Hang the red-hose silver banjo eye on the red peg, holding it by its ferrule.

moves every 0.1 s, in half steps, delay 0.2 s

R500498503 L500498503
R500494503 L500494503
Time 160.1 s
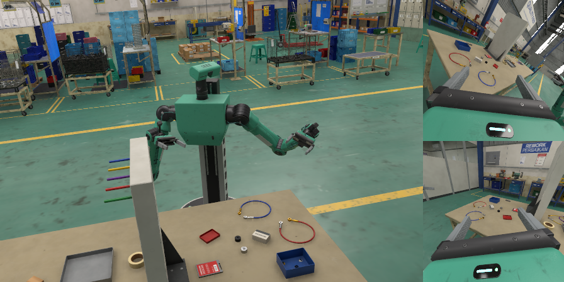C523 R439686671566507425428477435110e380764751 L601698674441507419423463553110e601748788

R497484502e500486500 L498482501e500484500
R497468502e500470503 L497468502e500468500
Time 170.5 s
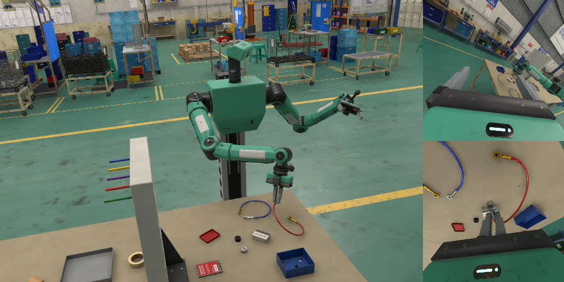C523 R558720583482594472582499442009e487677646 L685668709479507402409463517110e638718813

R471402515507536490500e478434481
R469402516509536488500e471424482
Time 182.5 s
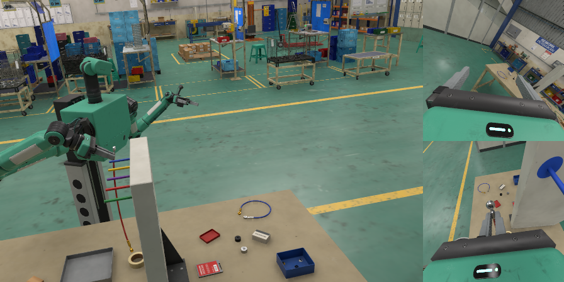C523 R396638549579558521526500403009e269646547 L456668809574507433440463429110e343718821

hold
hold
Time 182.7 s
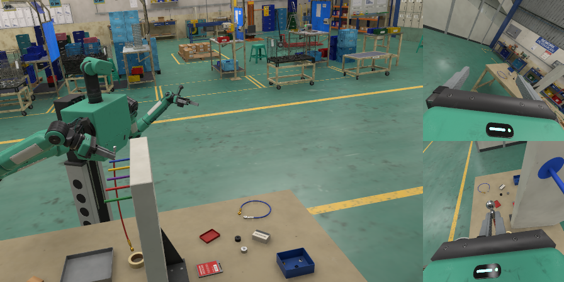C523 R396637549579558521526499403009e269646547 L456668810574507433440463429110e343718821

hold
R491498482502500499500
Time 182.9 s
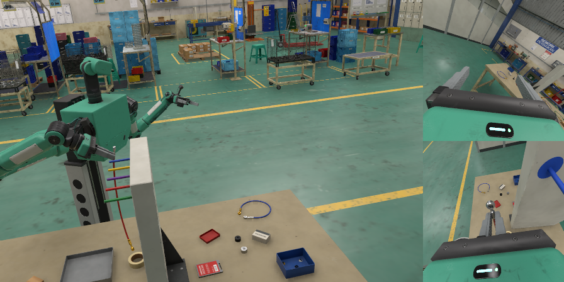C523 R396637549579558521526500403009e269646547 L456668809574507433440463429110e343718821

R481496459503500498500
R474496437505502496500
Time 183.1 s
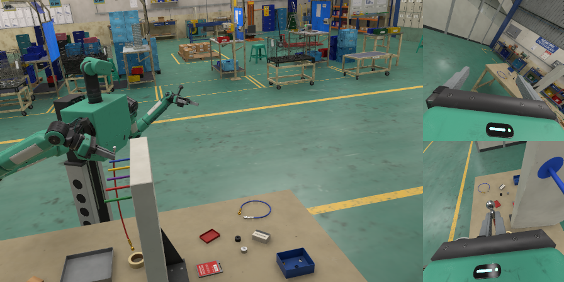C523 R396637549579558521526500403009e269646547 L456668810574507433440463429110e343718821

R470496425505502496500
R469496410506502495500
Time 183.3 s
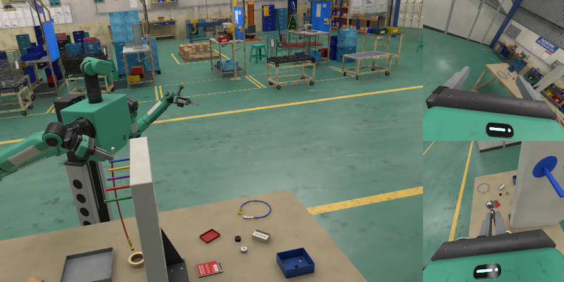C523 R394637545579557521526500403009e268646548 L456668810574507433440463429110e343718821

R471494399505502494500
R476494390507504492500e514506489
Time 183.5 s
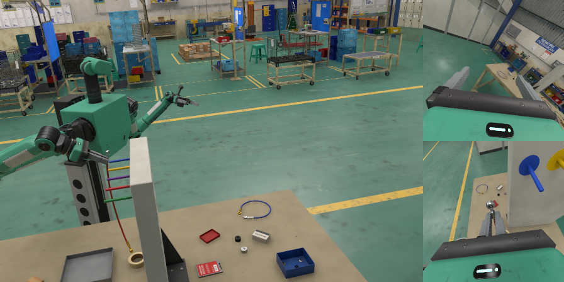C523 R391637537580556522525502403009e267646549 L456668810574507433440463429110e343718821

R482496388508504494500e529508482
R492496388508504494500
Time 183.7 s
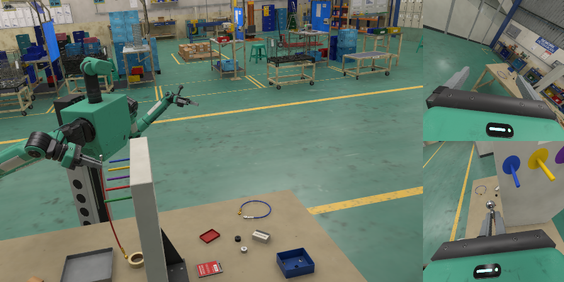C523 R388637526581553523525504403009e267646549 L456668810574507433440463429110e343718821

R499496387508502494500
R510496389508502494500
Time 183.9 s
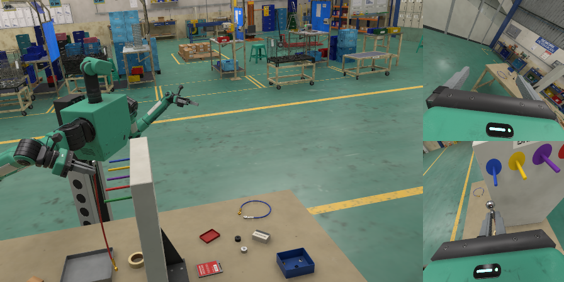C523 R386636515583551524524506403009e270647547 L456668810574507433440463429110e343718821

R520494389510504493500
R531494396508504491500
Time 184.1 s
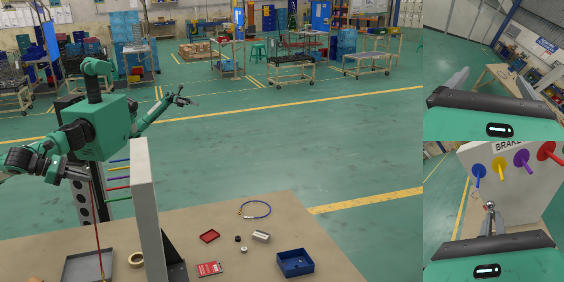C523 R386636503584548525524509403009e275647544 L456668809574507433440463429110e343718821

R537496404507504492500
R541496418506504495500
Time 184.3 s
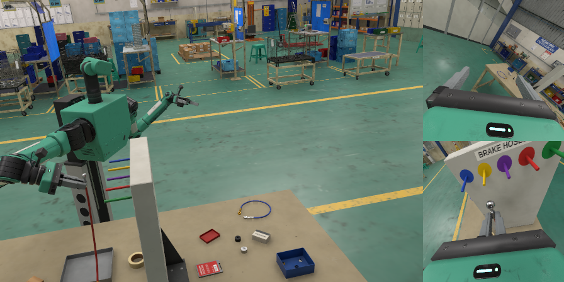C523 R388636491585545526523512403009e283646541 L456668809574507433440463429110e343718821

R539494435505504496500
R532494453503502498500
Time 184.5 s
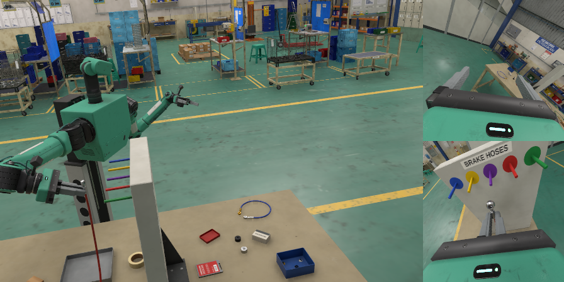C523 R391636480587542527523514404009e294645537 L456668809574507433440463429110e343718821

R522492466503502498500
R512494483
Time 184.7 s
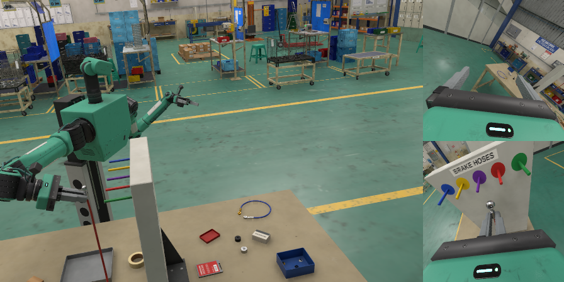C523 R395636473588540527522516404009e304645535 L456668809574507433440463429110e343718821

hold
hold
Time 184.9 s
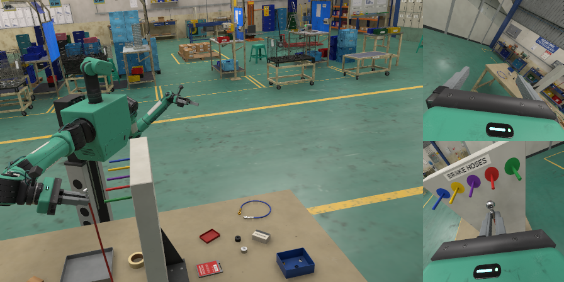C523 R398636469588539527522518404009e312643534 L456668809574507433440463429110e343718821

hold
hold
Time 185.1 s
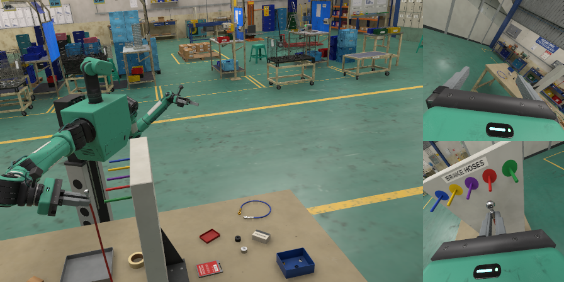C523 R399636468588538527522518404009e313643534 L456668809574507433440463429110e343718821

hold
hold
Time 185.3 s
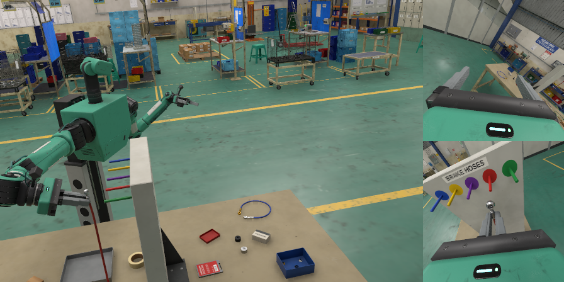C523 R398635468588538527521518404009e313643534 L456668809574507433440463429110e343718821

R500496503
hold
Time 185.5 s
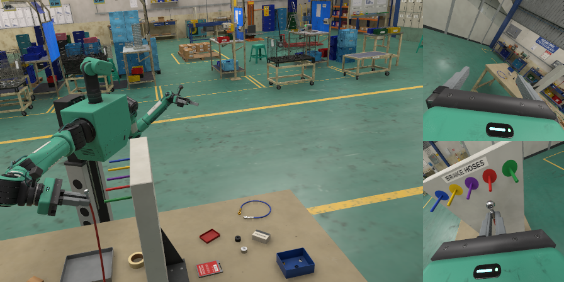C523 R399636468588539527521518404009e313643534 L456668809574507433440463429110e343718821

hold
hold
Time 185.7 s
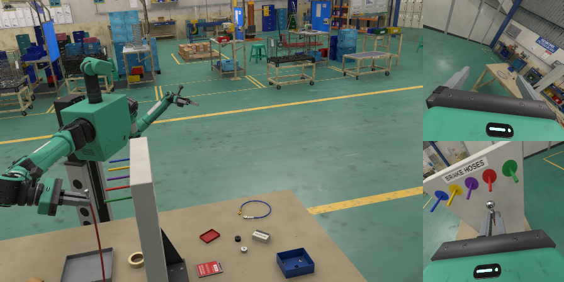C523 R399636468588539527522518404009e314643534 L456668809574507433440463429110e343718821

hold
hold
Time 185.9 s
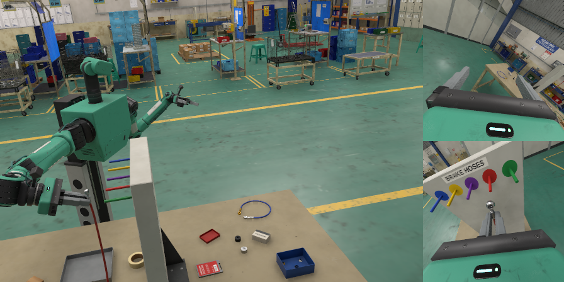C523 R399635468588539527522518404009e314643534 L456668809574507433440463429110e343718821

hold
hold
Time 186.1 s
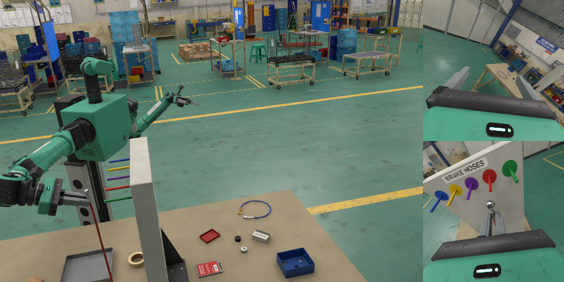C523 R399635468588539527522518404009e314643534 L456668809574507433440463429110e343718821

hold
hold
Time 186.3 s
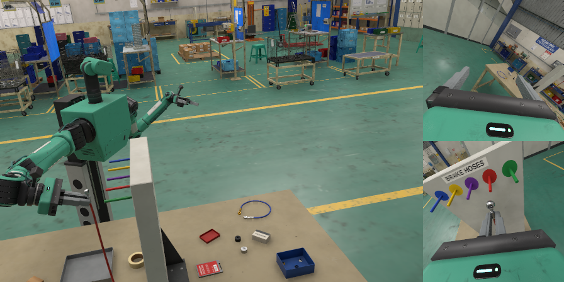C523 R399635468588539527522518404009e314643534 L456668809574507433440463429110e343718821

hold
hold
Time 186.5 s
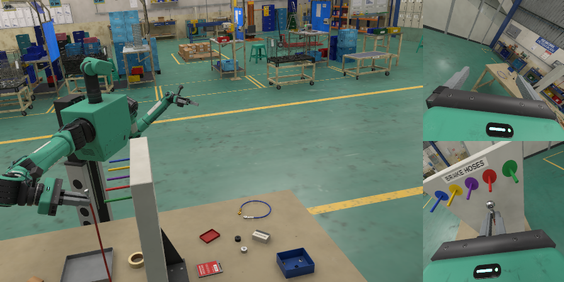C523 R399635468588539527522518404009e314643534 L456668809574507433440463429110e343718821

hold
hold
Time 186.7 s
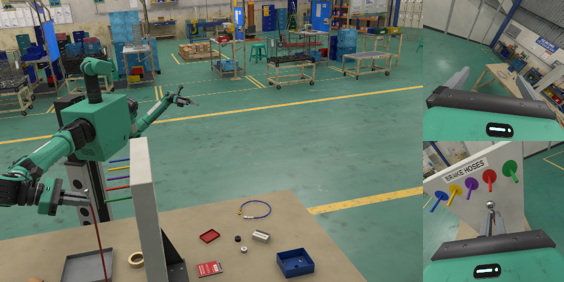C523 R399635468588539527522518404009e314643534 L456668809574507433440463429110e343718821

hold
hold
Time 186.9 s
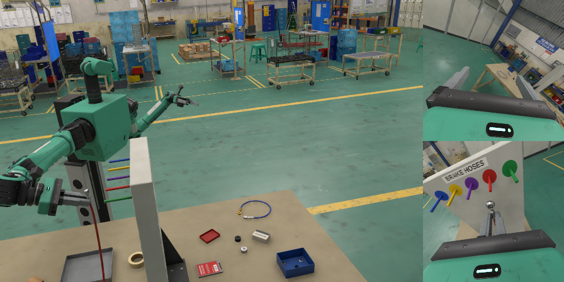C523 R399635468588539527522518404009e314643534 L456668809574507433440463429110e343718821

hold
hold
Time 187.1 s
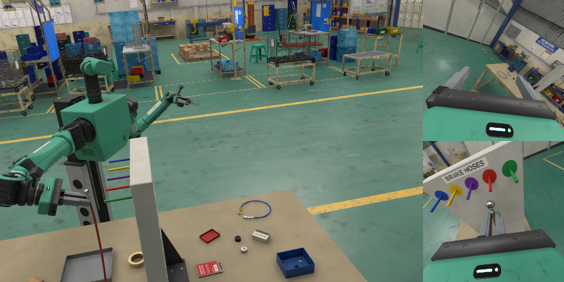C523 R399635468588539527522518404009e314643534 L456668809574507433440463429110e343718821

hold
hold
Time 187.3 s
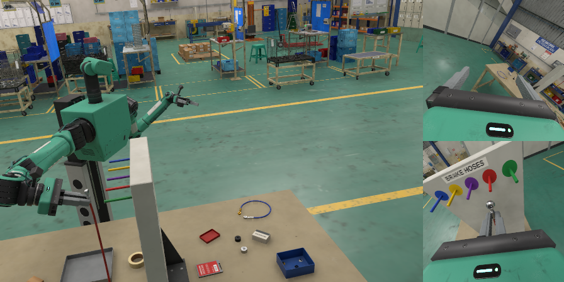C523 R399635468588539527522518404009e314643534 L456668809574507433440463429110e343718821

hold
hold
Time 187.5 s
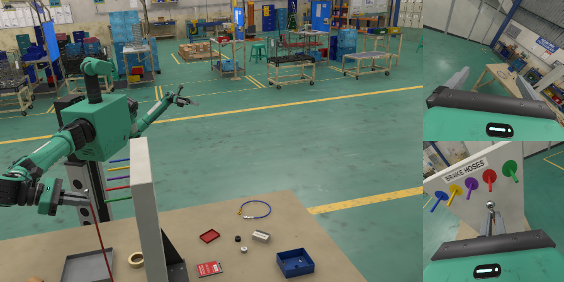C523 R399635468588539527522518404009e314643534 L456668809574507433440463429110e343718821

hold
hold
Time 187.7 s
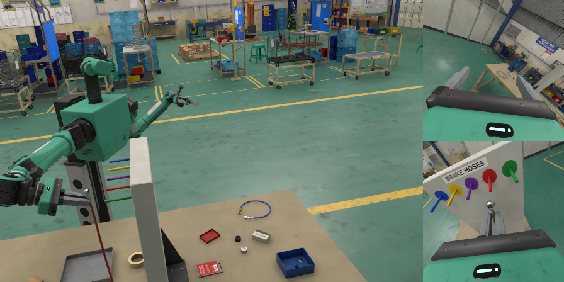C523 R399635468588539527522518404009e314643534 L456668809574507433440463429110e343718821

hold
hold
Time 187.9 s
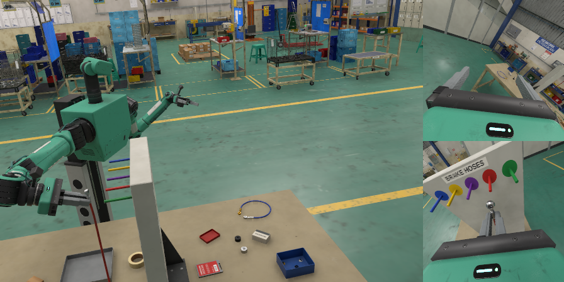C523 R399635468588539527522518404009e314643534 L456668809574507433440463429110e343718821

hold
hold
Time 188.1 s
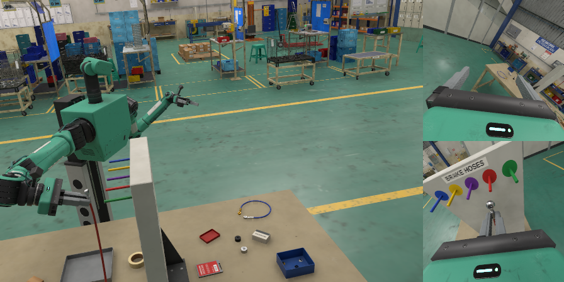C523 R399635468588539527522518404009e314643534 L456668809574507433440463429110e343718821

hold
hold
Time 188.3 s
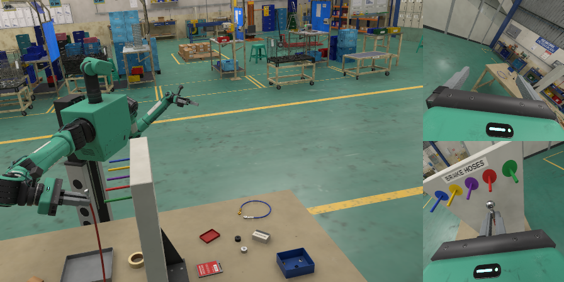C523 R399635468588539527522518404009e314643534 L456668809574507433440463429110e343718821

hold
hold
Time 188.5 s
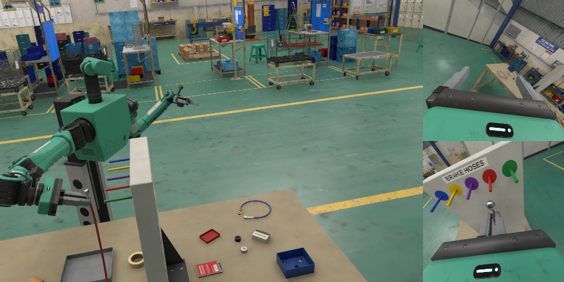C523 R399635468588539527522518404009e314643534 L456668809574507433440463429110e343718821

R513498507499500498500
R530500510
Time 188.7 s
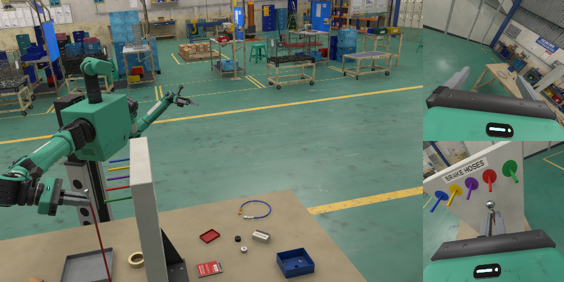C523 R399635468588539527522518404009e314643534 L456668809574507433440463429110e343718821

R540502512
R539500511500502500500
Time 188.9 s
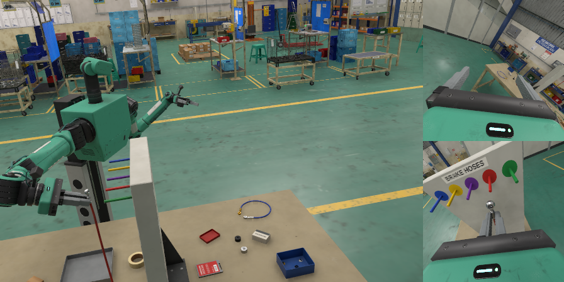C523 R400636468588538527521517404009e314643534 L456668809574507433440463429110e343718821

R530498510e508494501
R520498507
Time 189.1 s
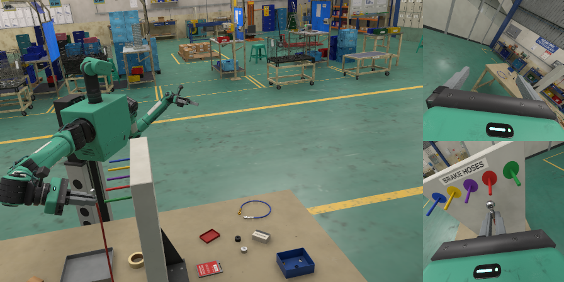C523 R404636469588538527522517404009e316643534 L456668809574507433440463429110e343718821

R509496506499500498500
hold
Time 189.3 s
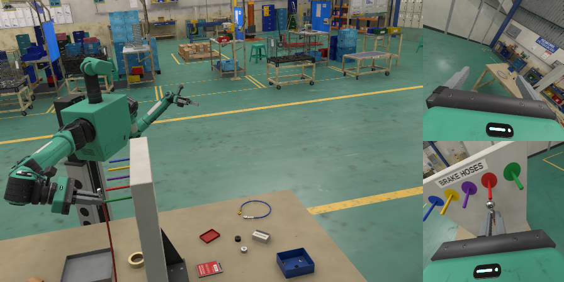C523 R408636470588539526521517404009e317643534 L456668809574507433440463429110e343718821

hold
hold
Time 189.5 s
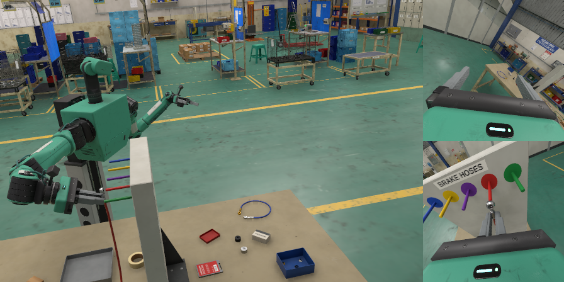C523 R409636470589538526521517404009e317642534 L456668809574507433440463429110e343718821

hold
hold
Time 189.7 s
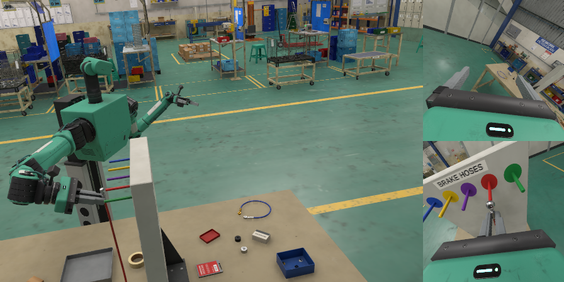C523 R409636470589538526521517404009e317643534 L456668809574507433440463429110e343718821

R497496502
hold
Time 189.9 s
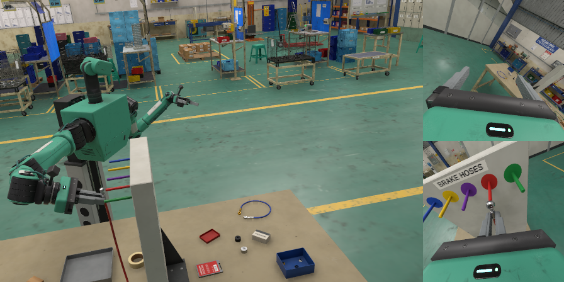C523 R409636470589538526521517404009e317643534 L456668809574507433440463429110e343718821

hold
hold
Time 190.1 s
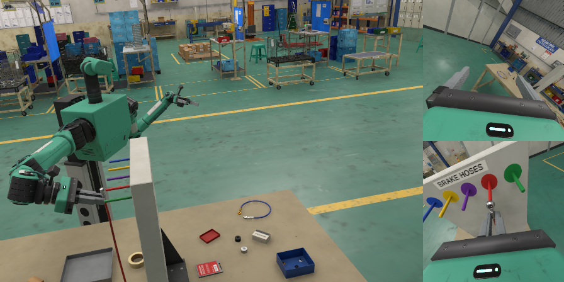C523 R409636470589538526521517404009e317643534 L456668809574507433440463429110e343718821

hold
hold
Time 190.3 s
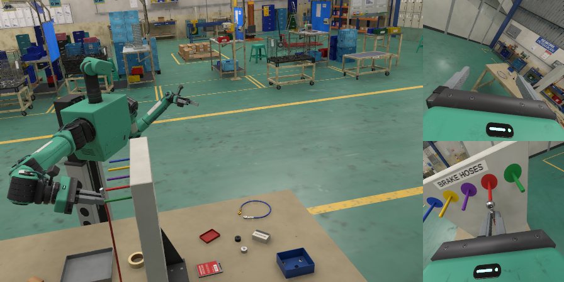C523 R409636470589538526521517404009e317643534 L456668809574507433440463429110e343718821

hold
hold
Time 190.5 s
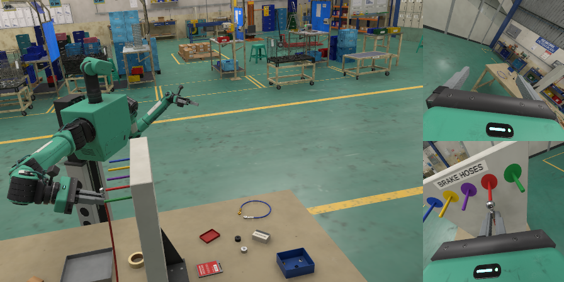C523 R409636470589538526521517404009e317643534 L456668809574507433440463429110e343718821

hold
hold
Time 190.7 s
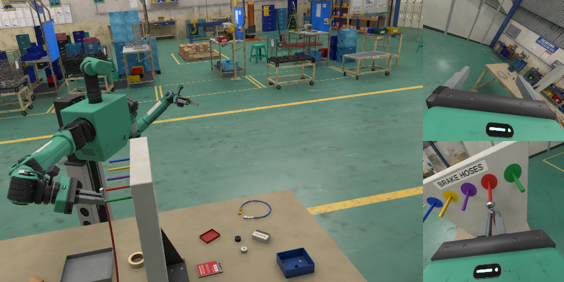C523 R409636470589538526521517404009e317643534 L456668809574507433440463429110e343718821

hold
hold
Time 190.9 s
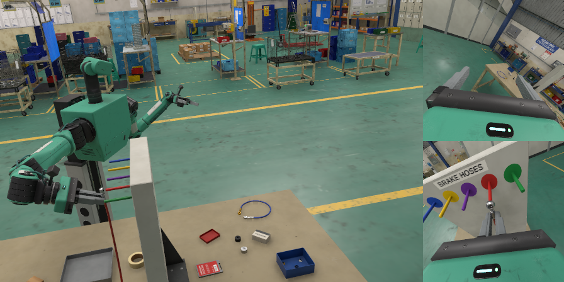C523 R409636470589538526521517404009e317643534 L456668809574507433440463429110e343718821

hold
hold
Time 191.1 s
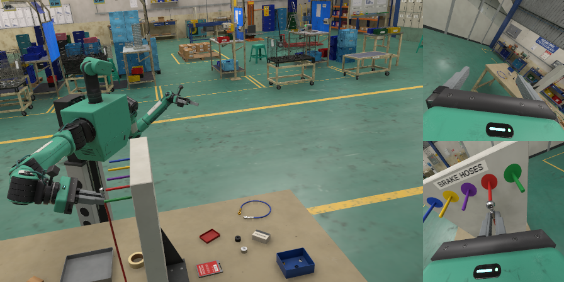C523 R409636470589538526521517404009e317643534 L456668809574507433440463429110e343718821

hold
hold
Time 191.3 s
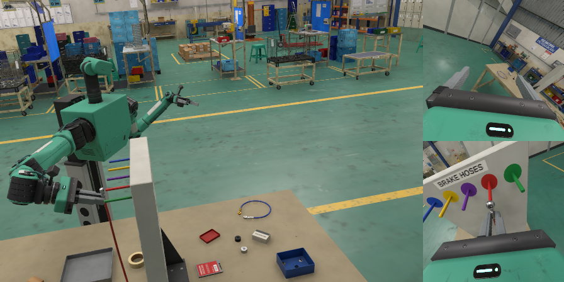C523 R409636470589538526521517404009e317643534 L456668809574507433440463429110e343718821

hold
hold
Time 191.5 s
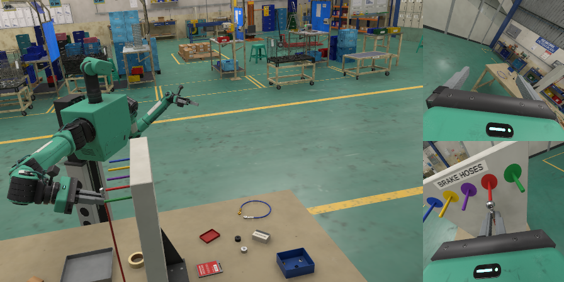C523 R409636470589538526521517404009e317643534 L456668809574507433440463429110e343718821

hold
hold
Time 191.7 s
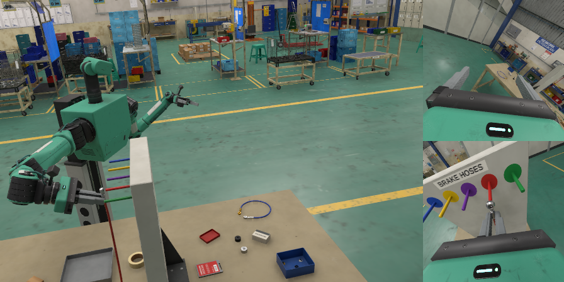C523 R409636470589538526521517404009e317643534 L456668809574507433440463429110e343718821

hold
hold
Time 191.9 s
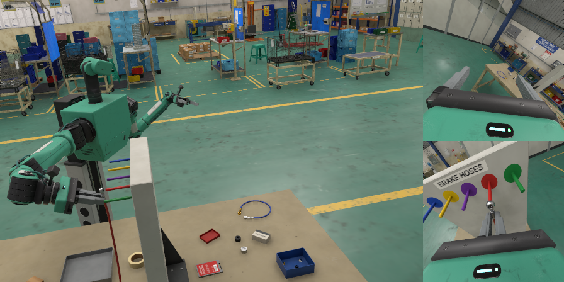C523 R409636470589538526521517404009e317643534 L456668809574507433440463429110e343718821

hold
hold
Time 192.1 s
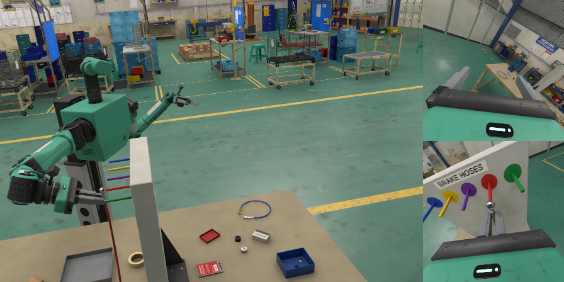C523 R409636470589538526521517404009e317643534 L456668809574507433440463429110e343718821

hold
hold
